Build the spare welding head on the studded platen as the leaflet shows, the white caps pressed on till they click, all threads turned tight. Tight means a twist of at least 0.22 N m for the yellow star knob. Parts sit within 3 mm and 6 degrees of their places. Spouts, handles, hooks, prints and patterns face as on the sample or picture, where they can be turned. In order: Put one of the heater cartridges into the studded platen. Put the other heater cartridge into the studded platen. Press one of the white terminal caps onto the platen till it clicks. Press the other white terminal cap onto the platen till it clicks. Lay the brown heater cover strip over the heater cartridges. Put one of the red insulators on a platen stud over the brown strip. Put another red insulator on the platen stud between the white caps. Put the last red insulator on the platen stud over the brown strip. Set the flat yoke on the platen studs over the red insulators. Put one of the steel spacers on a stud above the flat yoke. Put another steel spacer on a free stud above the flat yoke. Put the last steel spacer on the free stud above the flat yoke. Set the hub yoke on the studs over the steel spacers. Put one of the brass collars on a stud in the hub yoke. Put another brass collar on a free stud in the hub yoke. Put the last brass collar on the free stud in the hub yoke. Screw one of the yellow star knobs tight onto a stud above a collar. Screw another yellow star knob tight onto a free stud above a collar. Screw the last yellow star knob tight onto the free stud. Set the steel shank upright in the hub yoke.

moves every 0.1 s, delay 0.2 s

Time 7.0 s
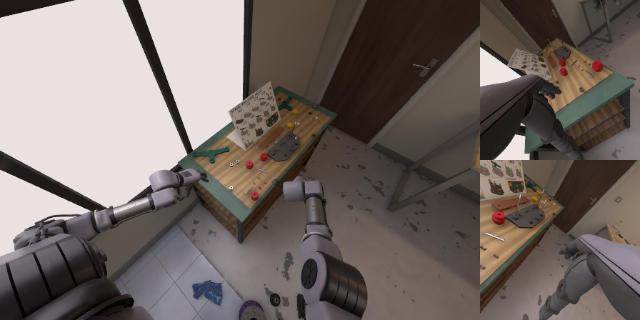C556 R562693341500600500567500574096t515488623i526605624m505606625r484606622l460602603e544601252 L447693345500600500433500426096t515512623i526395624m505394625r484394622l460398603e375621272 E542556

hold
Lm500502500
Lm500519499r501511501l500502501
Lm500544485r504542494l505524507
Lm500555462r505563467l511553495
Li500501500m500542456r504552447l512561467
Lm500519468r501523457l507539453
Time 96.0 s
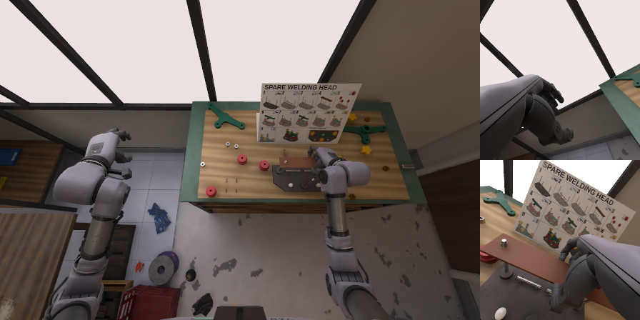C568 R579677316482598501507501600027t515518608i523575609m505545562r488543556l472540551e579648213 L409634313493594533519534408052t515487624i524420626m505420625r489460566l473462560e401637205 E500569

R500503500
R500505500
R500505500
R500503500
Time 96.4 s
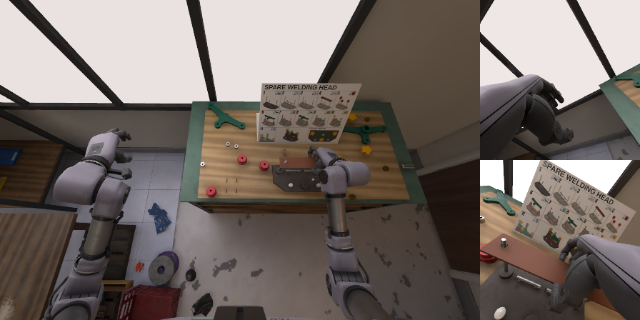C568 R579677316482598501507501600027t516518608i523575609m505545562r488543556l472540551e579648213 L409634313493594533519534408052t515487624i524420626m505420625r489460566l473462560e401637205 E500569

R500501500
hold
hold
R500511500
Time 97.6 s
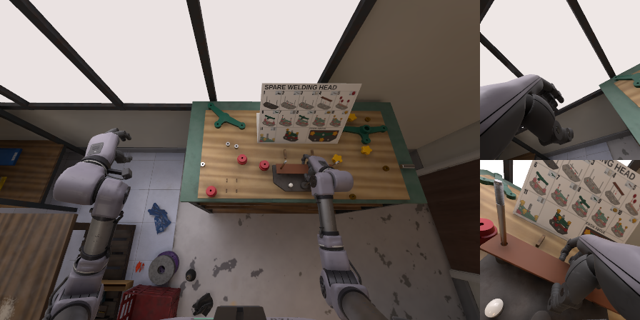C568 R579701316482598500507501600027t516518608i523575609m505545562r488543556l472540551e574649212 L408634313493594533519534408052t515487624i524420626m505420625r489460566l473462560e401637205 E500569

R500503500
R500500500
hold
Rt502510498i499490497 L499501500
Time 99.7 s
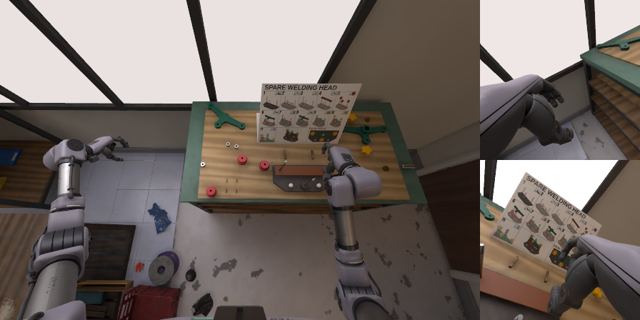C568 R589660315497598521515480597031t515515609i524578610m505543574r489540566l473538559e588646204 L369687332527596499493501400052t515487624i524420626m505420625r489460566l473462560e395622242 E500569

R515451497508504495500
R513460497505503496500
R510472499
R505485499501500499500
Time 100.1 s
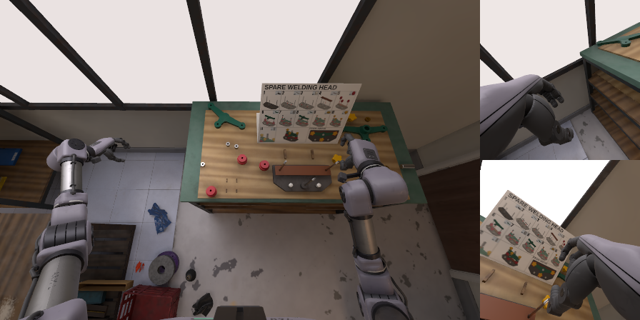C568 R596639314506594532518467593031t515515609i524578610m505543574r489540566l473538559e601640204 L369688332526597499494500400052t515487624i524420626m505420625r489460566l473462560e395622242 E500569

R502494500
hold
hold
R500500500
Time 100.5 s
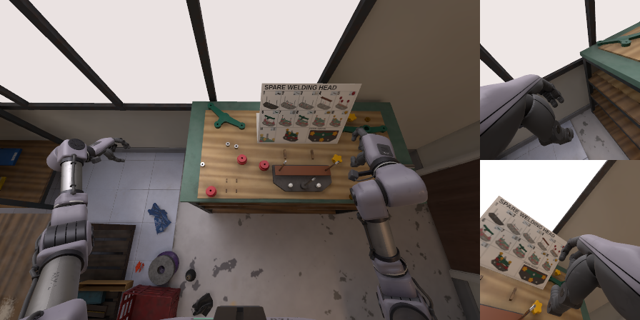C568 R598634313507594534518466592031t515515609i524578610m505543574r489540566l473538559e607637205 L369688332526597499494500400052t515487624i524420626m505420625r489460566l473462560e395622242 E500569

B499497499
B498490497
B497480495
B496470492
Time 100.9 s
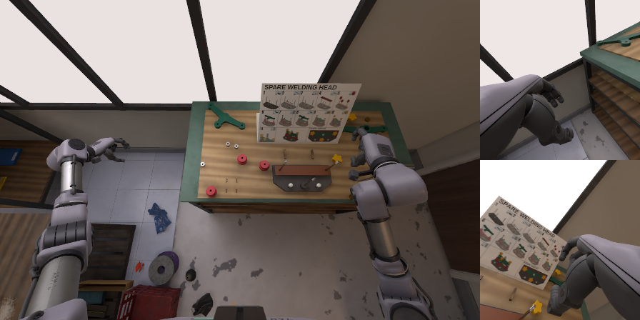C568 R599634313507594534518466592031t515515609i524578610m505543574r489540566l473538559e608637204 L369688332526597499494501400052t515487624i524420626m505420625r489460566l473462560e396622242 E500569

B495460490
B493453487
B492445485
B491439484
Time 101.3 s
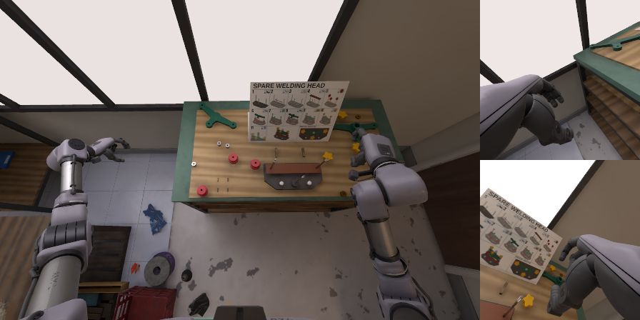C568 R602635311508594533521466592031t515515609i524578610m505543574r489540566l473538559e611638201 L372688335526597498491500400052t515487624i524420626m505420625r489460566l473462560e400623245 E500569

B490434483
B489431482
B489428481
B489428481
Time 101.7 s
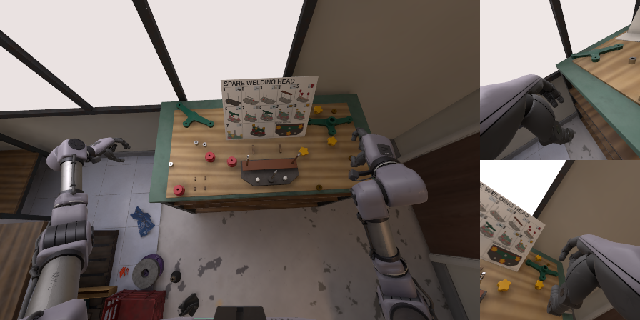C569 R605636310508594534520466592031t515515609i524578610m505543574r489540566l473538559e615639200 L376690334526597498492500400052t515487624i524420626m505420625r489460566l473462560e404625243 E500569

B489429481
B489429481
B490434482
B491437483
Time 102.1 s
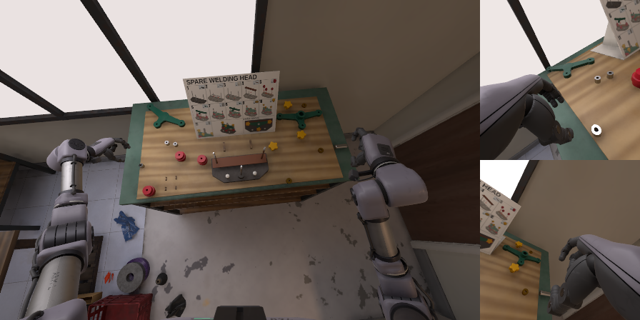C569 R604636310508594534519466592031t515515609i524578610m505543574r489540566l473538559e614639200 L374690331526597499492500400052t515487624i524420626m505420625r489460566l473462560e403624242 E500569

B492444485
B493450487
B494459489
B495467491
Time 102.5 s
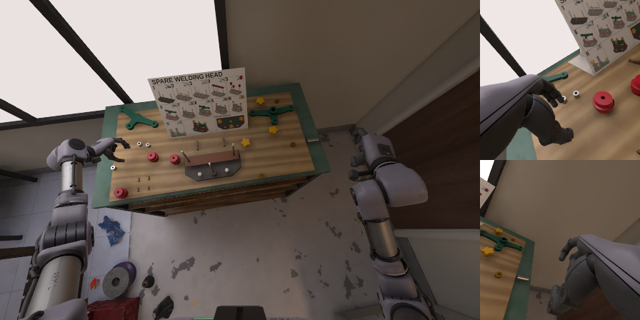C569 R602635312507594534519466592031t515515609i524578610m505543574r489540566l473538559e611638202 L372689332526597499493500400052t515487624i524420626m505420625r489460566l473462560e400623243 E500569

B497477494
B498488497
hold
hold
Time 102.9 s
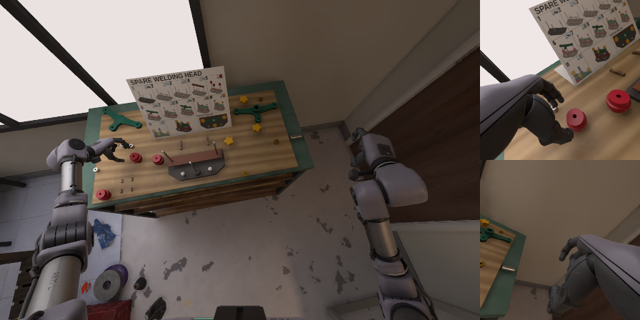C569 R597636314507594534519466592031t515515609i524578610m505543574r489540566l473538559e605639206 L368691334526597499493500400052t515487624i524420626m505420625r489460566l473462560e393625244 E500569

hold
hold
hold
hold
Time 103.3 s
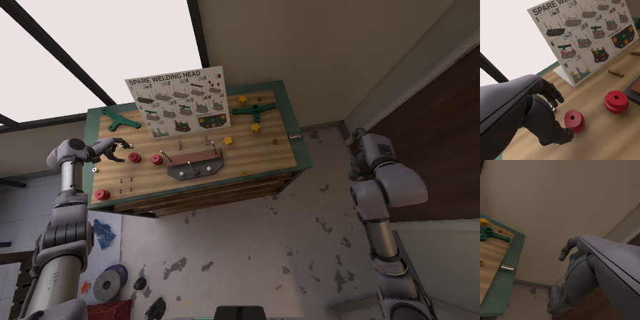C569 R598636311507594534518466592031t515515609i524578610m505543574r489540566l473538559e606639202 L368690330526597499494500400052t515487624i524420626m505420625r489460566l473462560e394624240 E500569

L502501501
L504504502
L504508502
L503511501499501500500
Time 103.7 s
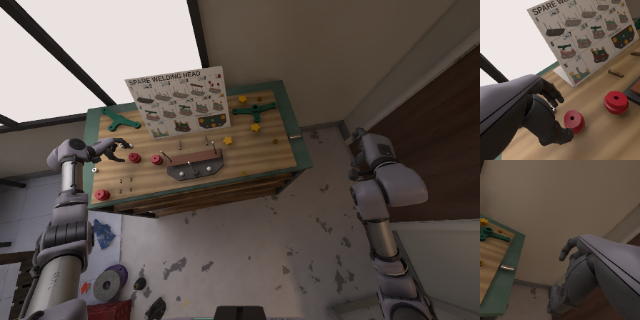C569 R598636310507594534518466592031t515515609i524578610m505543574r489540566l473538559e606639202 L369690330526597499494501400052t515487624i524420626m505420625r489460566l473462560e395625240 E500569

L501508501
hold
hold
hold
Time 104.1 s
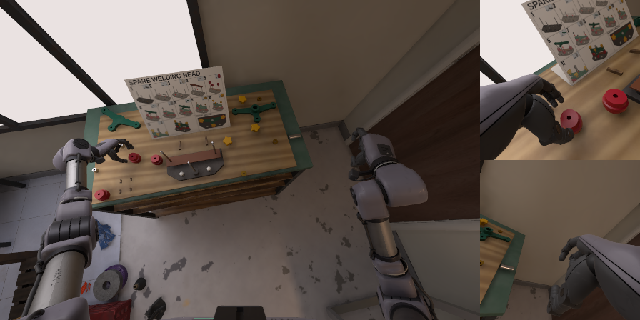C569 R598636311507594534518466592031t515515609i524578610m505543574r489540566l473538559e606639202 L370694330526597498493500400052t515487624i524420626m505420625r489460566l473462560e396624243 E500569

L503503499
L505506499
L506512499
L505516499t500498500i500502500m500502500
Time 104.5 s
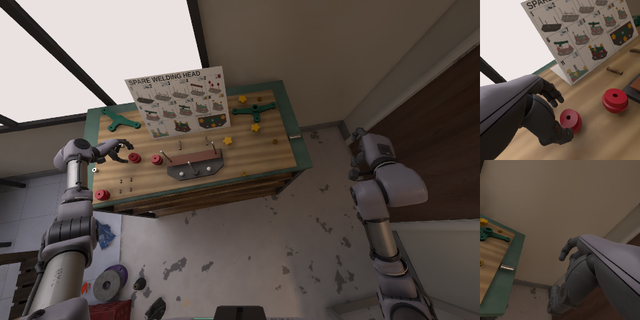C569 R598636310507594534518466592031t515515609i524578610m505543574r489540566l473538559e606639202 L371695330526597498493500400052t515487624i524420626m505420625r489460566l473462560e397625243 E500569

L503514500t500495500i500505500m500505500
L502509500
L500504500t500495500i499505500m500505500
L500502500t500496500i499506500m500505500
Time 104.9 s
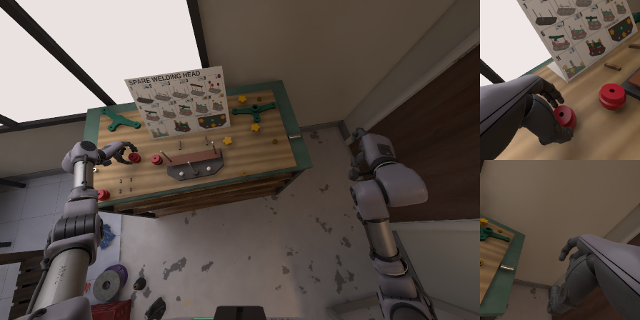C569 R598636310507594534518466592031t515515609i524578610m505543574r489540566l473538559e606639202 L372700330526597498493500400045t515483624i523423626m505424625r489460566l473462560e399625245 E500569

Lt500496500i499506500m500505500
Lt500496500i499506500m500505500
Lt500501500i499506500m500499500
Li499506500m500499500
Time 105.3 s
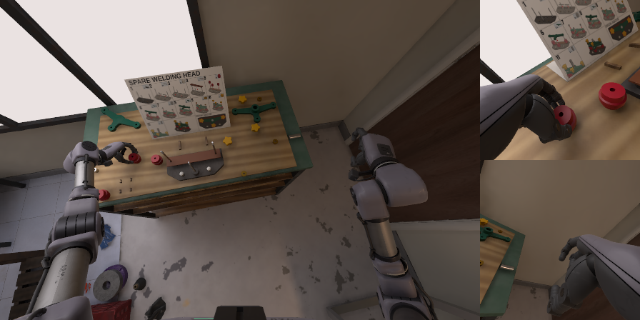C569 R598636310507594534518466592031t515515609i524578610m505543574r489540566l473538559e606639202 L372700330526597498493500400037t515481625i523430626m505428625r489460566l473462560e399625246 E500569

Lt500494499i500503499m500503499l500500499
Lt501483497i500506498m500508498r500500497l500500498
Lt502475494i499509497m500511497l500500497
Lt502475494i499511497m500511497r500500497
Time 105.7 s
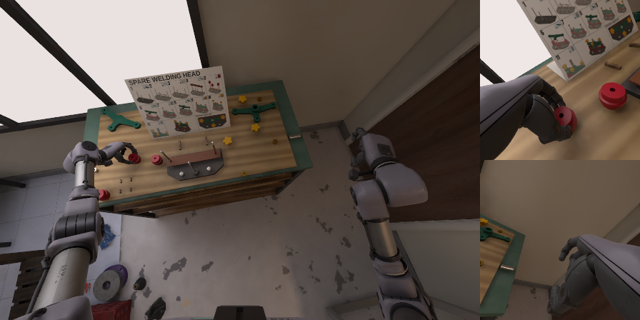C569 R598636310507594534518466592031t515515609i524578610m505543574r489540566l473538559e606639202 L372700330526597498493500400035t515481624i522432626m505429625r489460566l473462559e399625246 E500569

L500499500i499512497m500512496r500500497l500500498
L500493500r500500497l500500498
L502484500m500513495r500500497l500500498
L511472499r500500497l500500498
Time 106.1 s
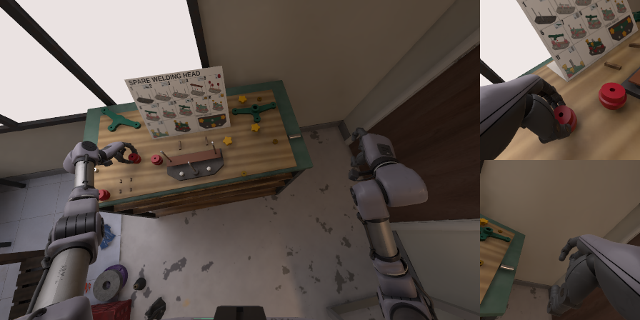C569 R598636310507594534518466592031t515515609i524578610m505543574r489540566l473538559e606639202 L372699330526597498493500400034t514479624i522432626m505429626r489460562l473462556e399625245 E500569

L522463498501500501500
L532458496t503476494r500499497l500499498
L537457495501500500500
L540455496501500500500
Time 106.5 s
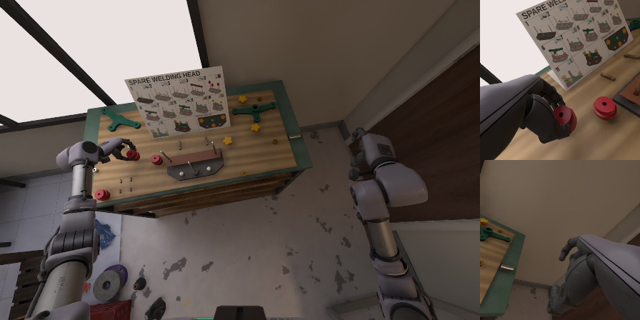C569 R598636310507594534518466592031t515515609i524578610m505543574r489540566l473538559e606639202 L380686329524597498493500400034t514479624i522432626m505429626r489460558l473462554e396630232 E500569

L540458496501500501500r500499499l500499498
L542459496501500501500
L544461496
L546463496501500501500
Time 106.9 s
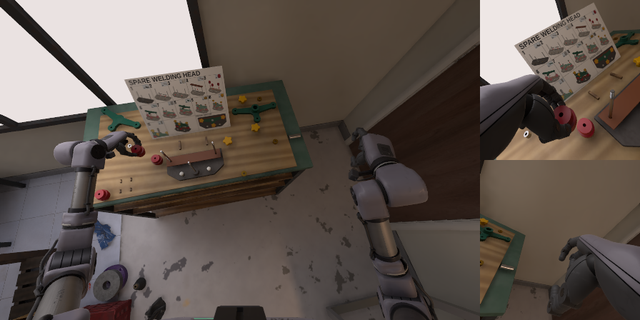C569 R598636310507594534518466592031t515515609i524578610m505543574r489540566l473538559e606639202 L396668327522597500494502400034t514479624i522432626m505429626r488458556l472461552e395633223 E500569

L547469496
L541485496501501500500
L532500497
L519509498
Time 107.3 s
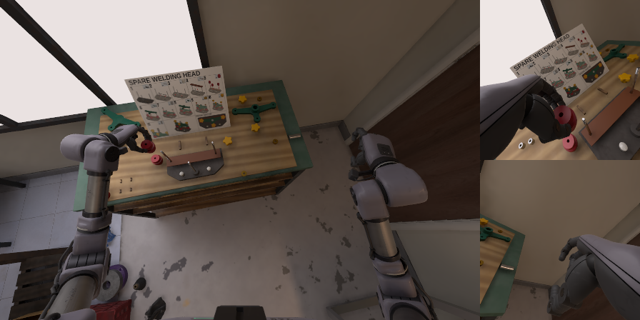C569 R598636310507594534518466592031t515515609i524578610m505543574r489540566l473538559e606639202 L414657325521598502494503400034t514479624i522432626m505429626r488458556l472461551e404639224 E500569

L508510499500500500500
L500507500
L499503500
hold
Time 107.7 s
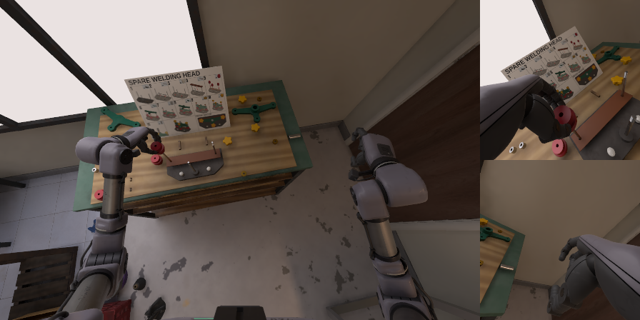C569 R598636310507594534518466592031t515515609i524578610m505543574r489540566l473538559e606639202 L419660325521598502493503400034t514479624i522432626m505429626r488458556l472461551e410642224 E500569

hold
L500501500
L500502501t504477494r500499499l500499499
L500504501
L500505501
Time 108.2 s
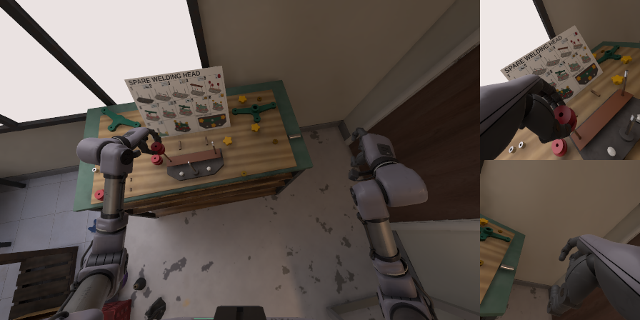C569 R598636310507594534518466592031t515515609i524578610m505543574r489540566l473538559e606639202 L419661325521598502493503400034t515479624i522432626m505429626r488458556l472460551e410642224 E500569

L500505500
L500503500
hold
L500500500
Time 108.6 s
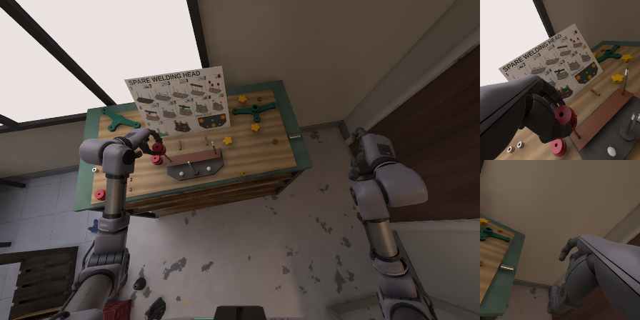C569 R598636310507594534518466592031t515515609i524578610m505543574r489540566l473538559e606639202 L419663325521598502493503400034t516479624i522432626m505429625r488457555l472460550e411642223 E500569

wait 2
L499504500
L499509500
L500510500
L500508500t501477494m500513495
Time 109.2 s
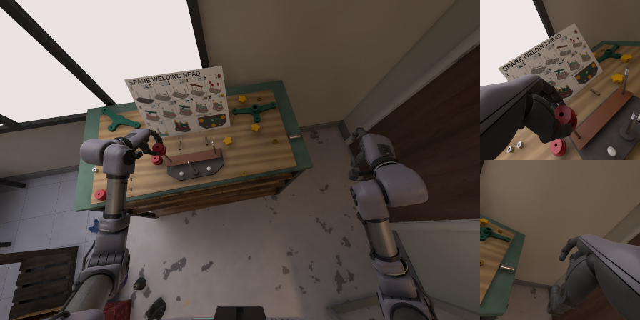C569 R598636310507594534518466592031t515515609i524578610m505543574r489540566l473538559e606639202 L419664325521598502493503400034t516479624i522432626m505429625r488457555l472460550e412643223 E500569

L500507500
L500506500
L500505500
L500503500
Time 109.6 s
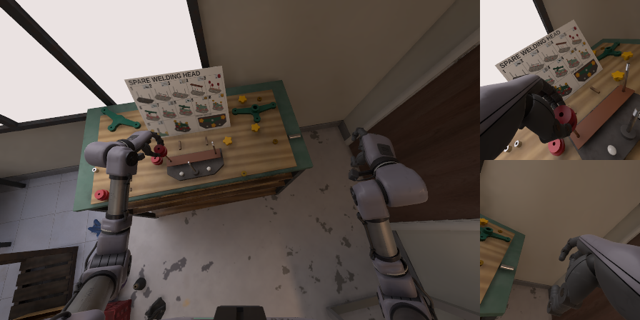C569 R598636310507594534518466592031t515515609i524578610m505543574r489540566l473538559e606639202 L419667325521598502493503400034t515479624i522432626m505429626r488457555l472460550e413643222 E500569

hold
hold
hold
L500510500
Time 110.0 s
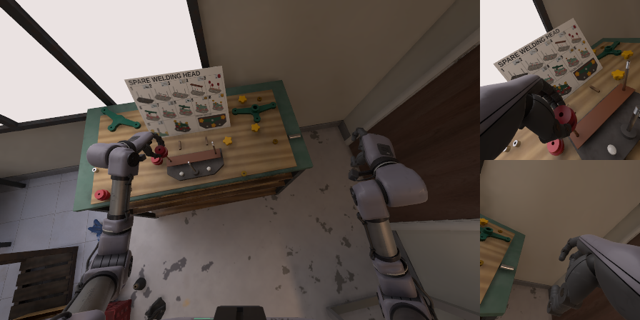C569 R598636310507594534518466592031t515515609i524578610m505543574r489540566l473538559e606639202 L419668325521598502493503400034t515479624i522432626m505429626r488457555l472460550e413644222 E500569

L500521500
L500532500
L500536500
L500537500
L500534500
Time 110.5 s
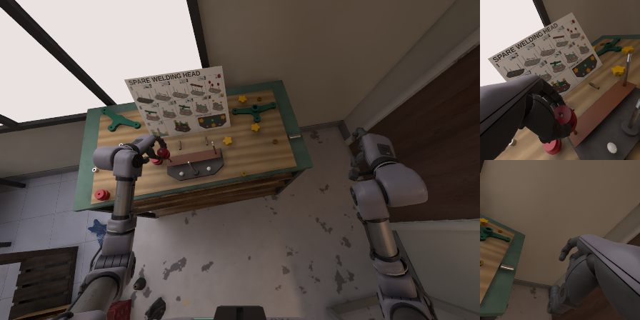C569 R598636310507594534518466592031t515515609i524578610m505543574r489540566l473538559e606639202 L419678325522598501493503400034t515479624i522432626m505429626r488457555l472460550e416645221 E500569

L500525500
L500515500
L500507500
L500502500
